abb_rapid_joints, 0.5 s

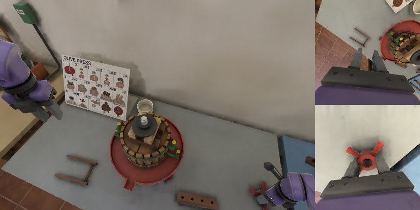R joints 112 132 33 126 29 81 -40, 215 -448 21, 0 0 -100, 43 -90 0, 47. L joints 79 81 121 124 48 138 1, 390 331 363, 0 0 -100, 17 -98 0, 32. Torso joints 795. Base. Head 0 52. Camera 125 0 754, 62 0 -79, 0 -100 0
T_ROB_R: MoveAbsJ [112.2,132.4,32.5,125.9,28.6,81.2,-40.2], vmax, fine, tool0;
T_ROB_R: g_MoveTo 47.2;
T_ROB_L: MoveAbsJ [79.4,81.3,121.1,123.9,47.8,138.0,1.4], vmax, fine, tool0;
T_ROB_L: g_MoveTo 32.1;
Set_torso [795.2];
Set_base [0.0,0.0,0.0];
Set_head [0.1,51.9];

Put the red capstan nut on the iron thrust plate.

T_ROB_R: MoveAbsJ [109.3,129.4,42.3,134.6,30.7,91.5,-39.5], vmax, fine, tool0;
T_ROB_R: g_MoveTo 36.9;
T_ROB_L: MoveAbsJ [79.3,81.2,121.1,123.8,47.8,137.9,1.3], vmax, fine, tool0;
Set_base [0.1,0.0,0.0];
Set_head [0.1,51.8];
